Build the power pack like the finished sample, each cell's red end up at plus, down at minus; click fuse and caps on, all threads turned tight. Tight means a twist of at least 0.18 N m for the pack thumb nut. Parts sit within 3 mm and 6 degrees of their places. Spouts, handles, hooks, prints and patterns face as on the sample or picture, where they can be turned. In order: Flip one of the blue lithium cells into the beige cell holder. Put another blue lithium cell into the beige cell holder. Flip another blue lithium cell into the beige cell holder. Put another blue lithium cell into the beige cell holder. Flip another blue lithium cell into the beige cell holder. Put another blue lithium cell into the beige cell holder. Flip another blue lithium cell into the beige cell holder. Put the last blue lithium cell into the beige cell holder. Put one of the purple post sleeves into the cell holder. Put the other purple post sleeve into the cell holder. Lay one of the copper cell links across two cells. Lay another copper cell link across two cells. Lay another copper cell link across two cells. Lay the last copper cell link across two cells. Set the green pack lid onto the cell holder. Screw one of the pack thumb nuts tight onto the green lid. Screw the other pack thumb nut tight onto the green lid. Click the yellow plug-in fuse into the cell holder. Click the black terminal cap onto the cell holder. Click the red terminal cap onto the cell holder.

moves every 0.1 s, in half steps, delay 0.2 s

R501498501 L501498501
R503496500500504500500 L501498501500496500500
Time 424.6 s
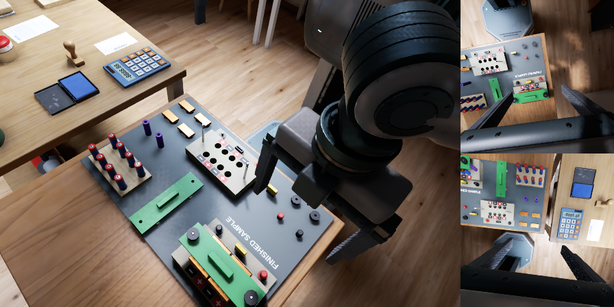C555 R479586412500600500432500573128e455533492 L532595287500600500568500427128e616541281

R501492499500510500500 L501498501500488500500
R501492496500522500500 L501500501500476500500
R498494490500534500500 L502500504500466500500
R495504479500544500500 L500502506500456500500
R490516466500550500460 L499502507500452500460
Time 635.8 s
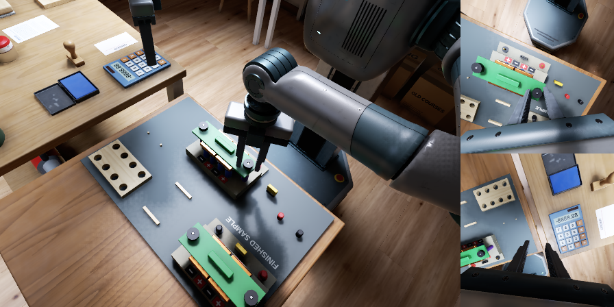C555 R457619408500600500469500595042e451549493 L523638338500600500600500498033e589565286

L501498501499342501500
L501498501499344501500e500494500
L503498500499344501500
L503498500501342501500
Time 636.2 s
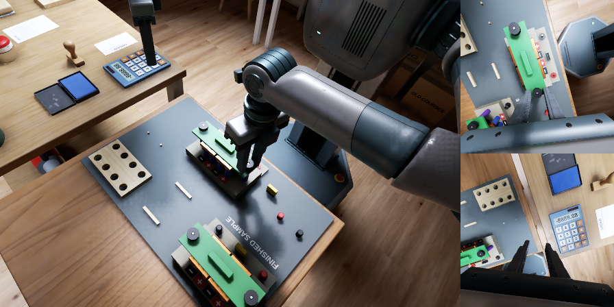C555 R457619408500600500469500595042e451549493 L523638339500600500568500573033e589564286

L503498500501342501500e503492500
L503498500501342501500
L503498500500344500500
L503498500500344500500
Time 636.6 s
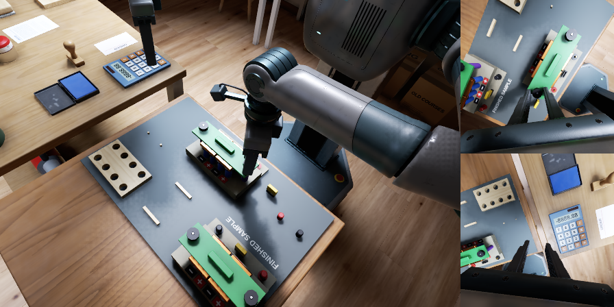C555 R457619408500600500469500595042e451550493 L523638339500600500492500600033e589562286

L503498500500342500500
L501498499500342500500e499488501
L503498500500342500500
L501498501500344500500
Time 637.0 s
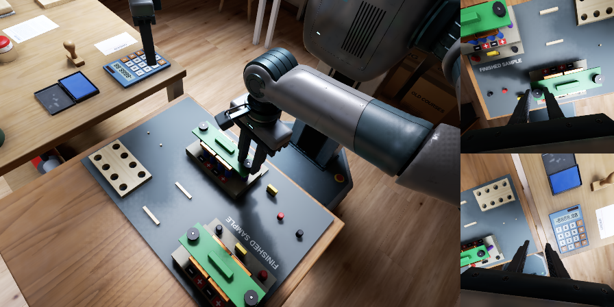C555 R457619408500600500469500595042e451550493 L523638338500600500421500561033e589561286

L501498501500344500500
L501498501500350500500
L503498500500388500500
hold
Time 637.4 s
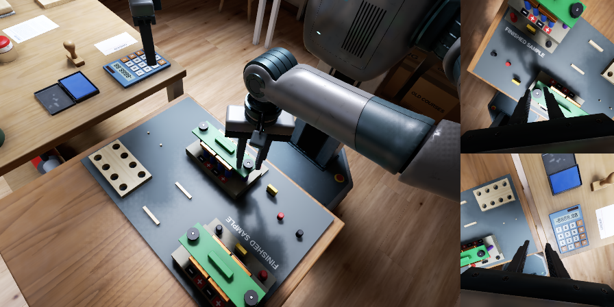C555 R457619408500600500469500595042e451549493 L523638339500600500401500483033e589560286

L503498500500472500500
hold
hold
hold
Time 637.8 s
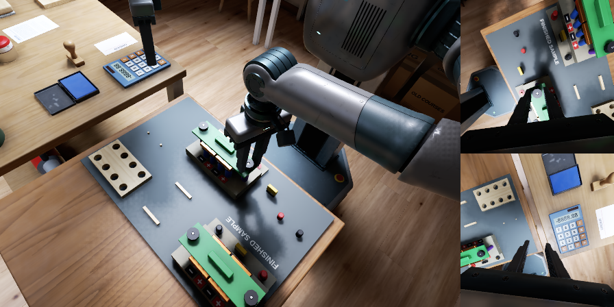C555 R457619408500600500469500595042e451549493 L523638339500600500415500447033e589559286

L503498500500500500467
hold
hold
hold
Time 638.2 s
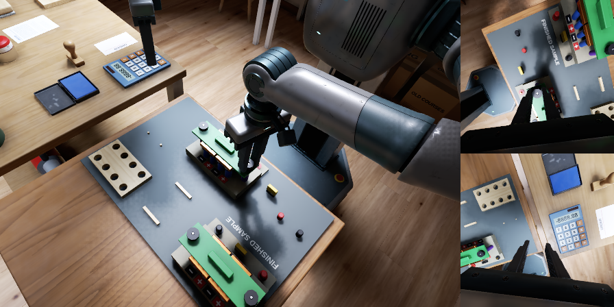C555 R457619408500600500469500595042e451549493 L523638339500600500415500447024e589559286

L503498500500508500500
L503498500500546500500
L503498500500592500500e501502499
L503500500500628500500
L503500500500646500500
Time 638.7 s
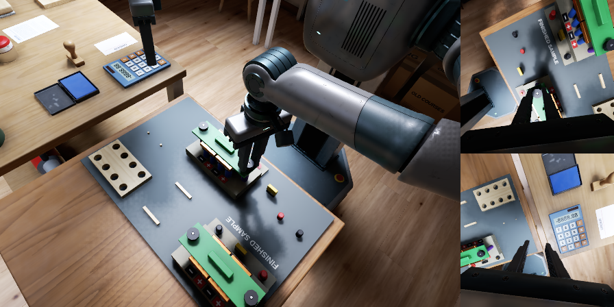C555 R457619408500600500469500595042e451549493 L523638338500600500407500463024e589560286

L503500500500654500500
L503500500500656500500
L503500500500658500500e497512500
L503500500500658500500
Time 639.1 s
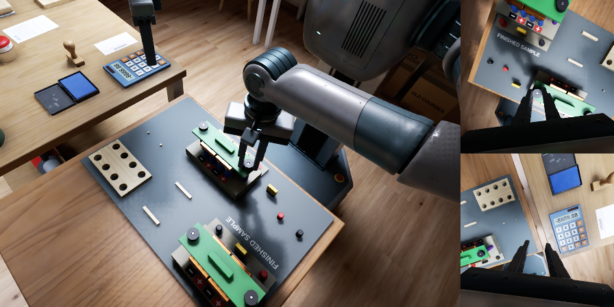C555 R457619408500600500469500595042e451549493 L523638338500600500408500539024e589561286

L503500500500658500500
L503500500500656500500e501506499
L503500500500656500500
L503500500500656500500
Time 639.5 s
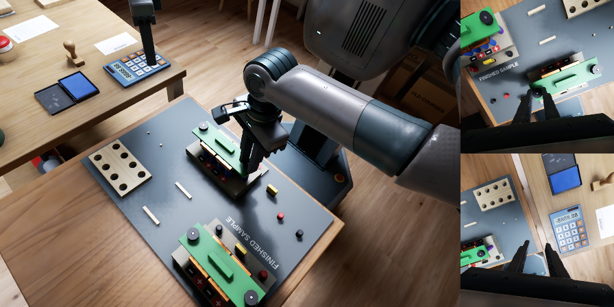C555 R457619408500600500469500595042e451549493 L523638339500600500468500595024e589562286

L503500500500658500500
L503500500500658500500
L503500500500658500500e496506502
L503500500499658501500
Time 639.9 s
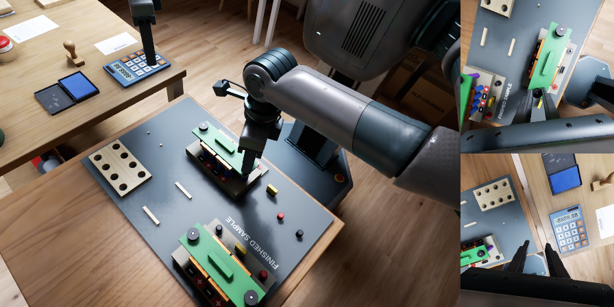C555 R457619408500600500469500595042e451549493 L523638339500600500548500588024e589564286

L503500500499658501500
L503500500499658501500
L503500500500656500500
L503500500500656500500e496506502
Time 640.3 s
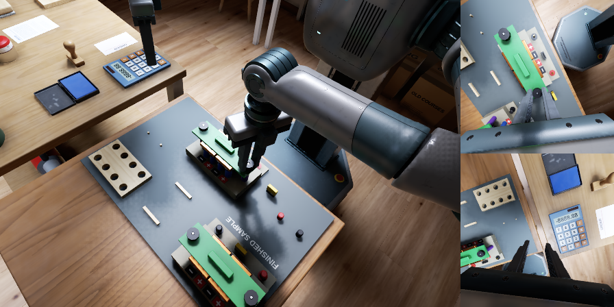C555 R457619408500600500469500595042e451549493 L523638339500600500597500523024e589565286

L503500500500656500500
L503500500499658501500
L503500500499658501500
L503500500500658500500
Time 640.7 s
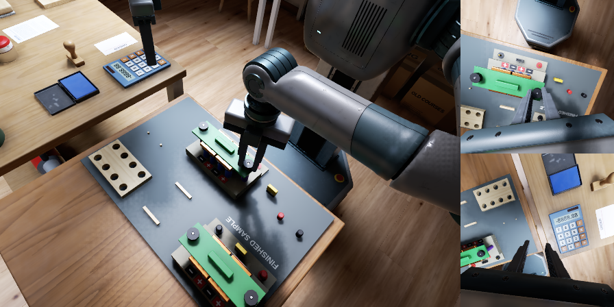C555 R457619408500600500469500595042e451549493 L523638339500600500583500444024e589565286

L503500500500658500500e500504500
L503500500500658500500
L503500500500658500500
L503500500500650500500
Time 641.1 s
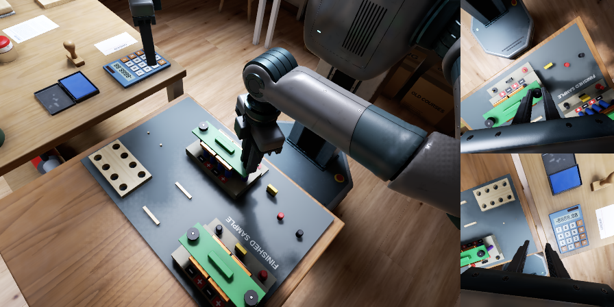C555 R457619408500600500469500595042e451549493 L523638339500600500513500401024e589566286

L503500500500610500500
L503500500500566500500
hold
hold
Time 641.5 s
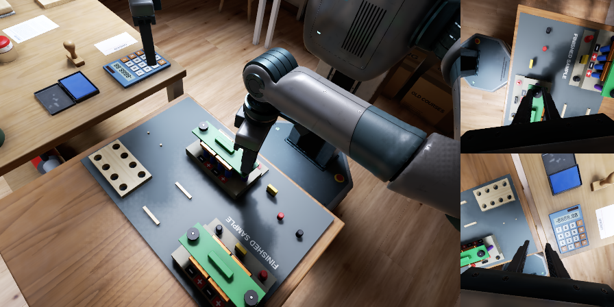C555 R457619408500600500469500595042e451549493 L523638339500600500450500413024e589567286

hold
hold
L503500500500498500510
hold
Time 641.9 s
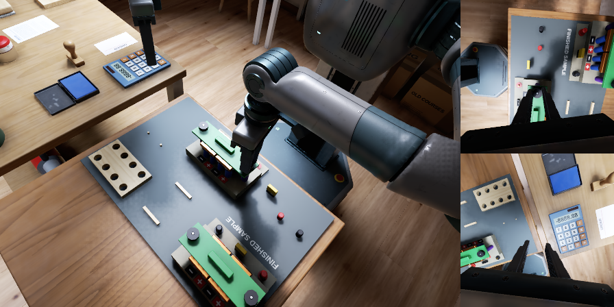C555 R457619408500600500469500595042e451549493 L523638339500600500446500416024e589567286

hold
hold
L501496501500492500500
L503498500500454500500
L501498499500408500500e500494500
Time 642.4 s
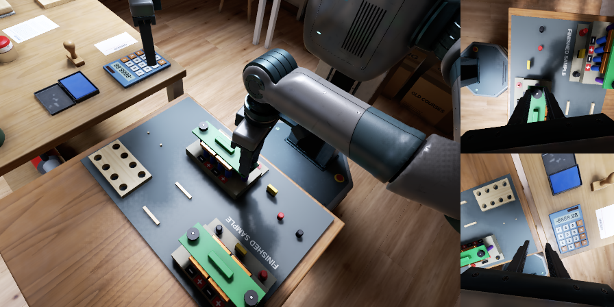C555 R457619408500600500469500595042e451549493 L523639338500600500447500415034e589567286

L501498499500372500500
L503498500500354500500
L501498501500346500500
L503498500500344500500e500498500
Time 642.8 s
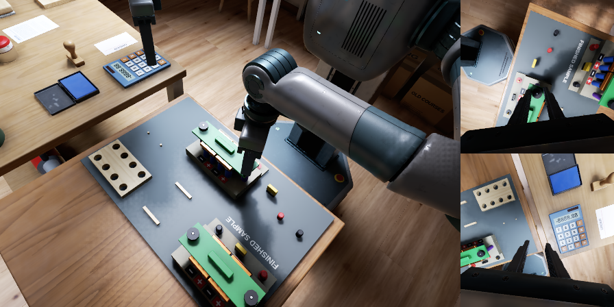C555 R457619408500600500469500595042e451549493 L523639338500600500489500401034e589566286

L503498500500342500500
L503498500499344501500
L503500500500342500500e499492501
L503500500500344500500
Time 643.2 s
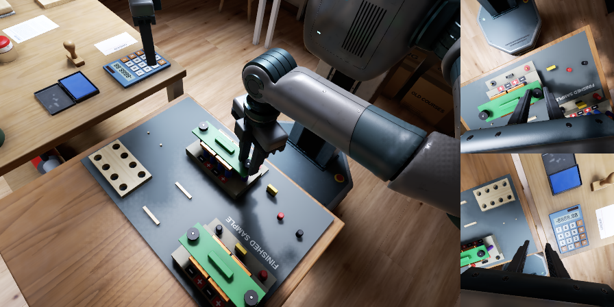C555 R457619408500600500469500595042e451549493 L523638338500600500566500425034e589566286

L503498500501342501500
L501498501500344503500
L503498500499342501500
L503498500500342500500e500496500
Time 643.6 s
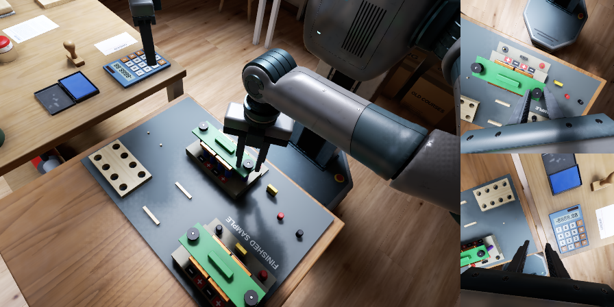C555 R457619408500600500469500595042e451549493 L523639338500600500600500498034e589565286

L503498500500342500500
L501498501501344501500
L501498501500344500500e500492500
L503498500500344500500
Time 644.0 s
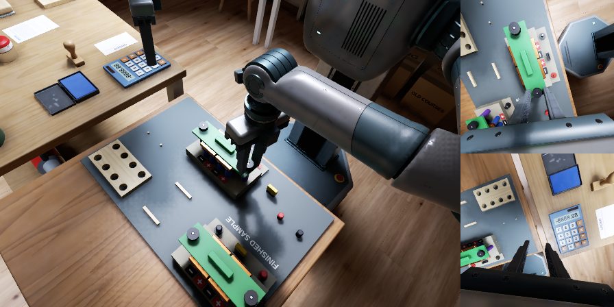C555 R457619408500600500469500595042e451549493 L523639338500600500568500573034e589564286

L503498500500342500500
L503498500500342500500
L503498500500342500500
L503498500500344500500e499492501
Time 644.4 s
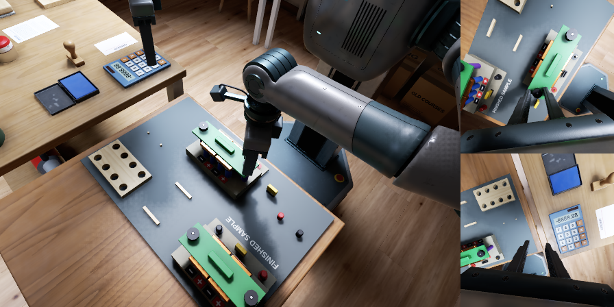C555 R457619408500600500469500595042e451549493 L523639338500600500492500600034e589563286

L503500500500344500500
L503498500500344500500
L501498501500342500500
L503498500500342500500e497488503
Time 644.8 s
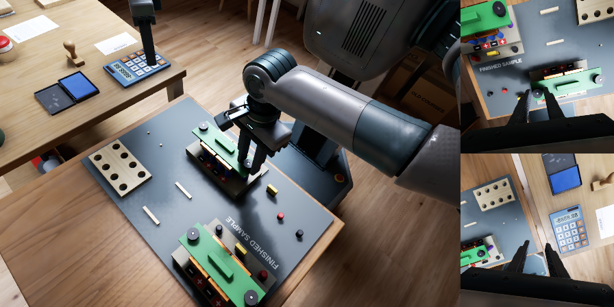C555 R457619408500600500469500595042e451549493 L523639338500600500421500561034e589562286

L503498500500342500500
L503498500500350500500
L503498500500390500500
L503500500500434500500
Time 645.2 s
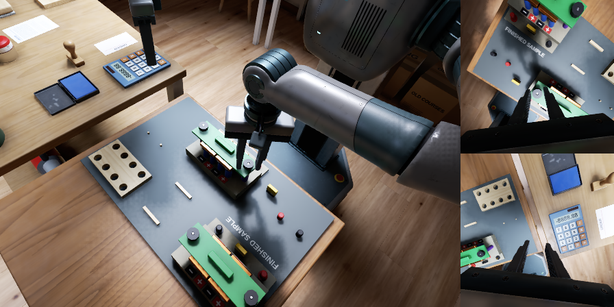C555 R457619408500600500469500595042e451549493 L523639338500600500402500483034e589560286

hold
hold
L501498501
hold
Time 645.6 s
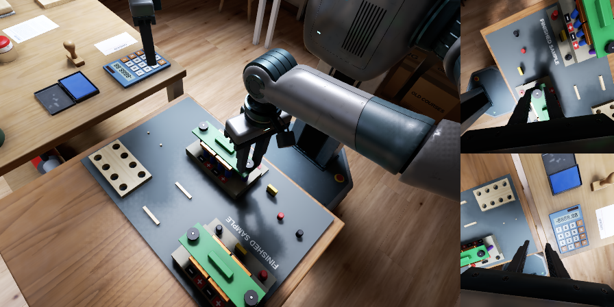C555 R457619408500600500469500595042e451549493 L523639338500600500415500447034e589560286

L501498501500500500466
hold
hold
hold
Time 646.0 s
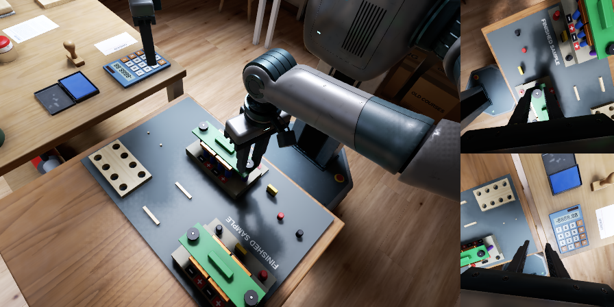C555 R457619408500600500469500595042e451549493 L523639339500600500416500447025e589560286

L503498500500508500500
L503498500499546501500
L503498500499592501500
L503498500500628500500
L503498500500648500500e501506499
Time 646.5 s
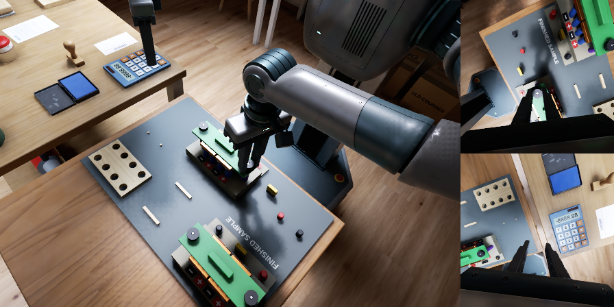C555 R457619408500600500469500595042e451549493 L523639339500600500407500463025e589560286

L503498500500654500500
L503498500500656500500
L503498500500656500500
L503498500500658500500
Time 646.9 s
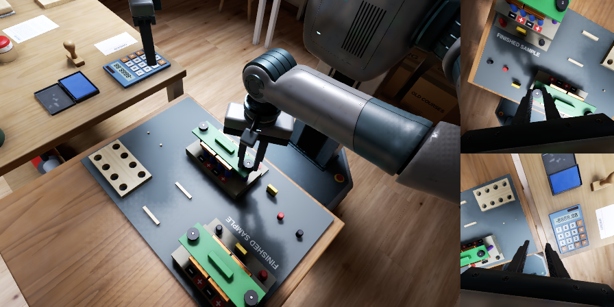C555 R457619408500600500469500595042e451550493 L523639339500600500408500540025e589561286

L503498500500658500500e503506497
L503500500500658500500
L503500500500656500500
L503500500500656500500
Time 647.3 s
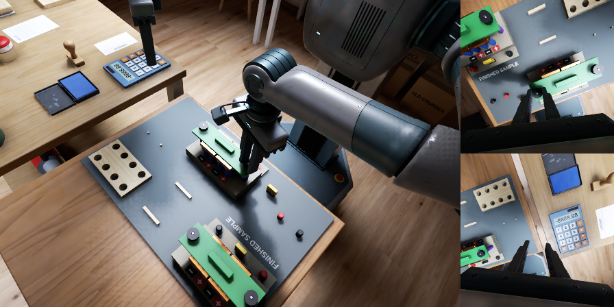C555 R457619408500600500469500595042e451550493 L523639339500600500468500595025e589562286

L503500500500658500500e503506497
L503500500500658500500
L503500500500658500500
L503500500500658500500
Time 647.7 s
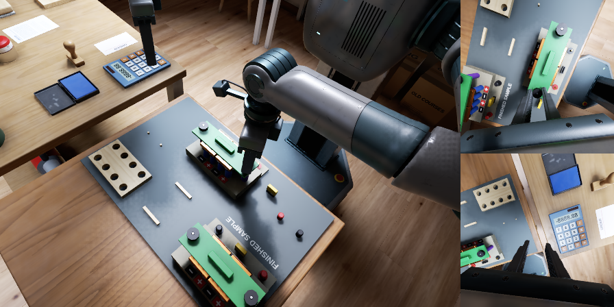C555 R457619408500600500469500595042e451549493 L523639339500600500548500588025e589563286

L503500500500658500500
L503500500500656500500e501506499
L503500500500656500500
L503500500500656500500
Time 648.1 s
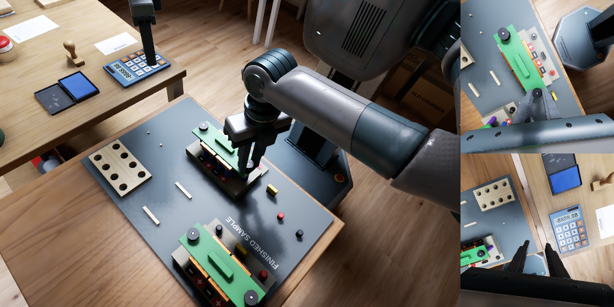C555 R457619408500600500469500595042e451549493 L523639339500600500597500523025e589565286

L503500500500658500500
L503500500500658500500
L503500500500658500500e501506499
L503500500500658500500
